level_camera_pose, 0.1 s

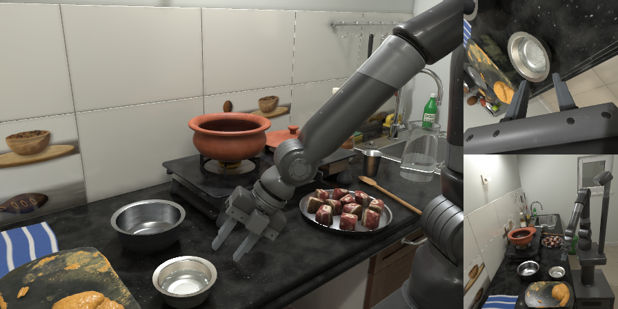R -8 426 641, -56 83 -2, 83 56 4, 40. Camera 551, 0 33 94, 100 0 0
R498606410444583498583556504040

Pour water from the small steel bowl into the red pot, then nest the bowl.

R498606410444583498582556504040
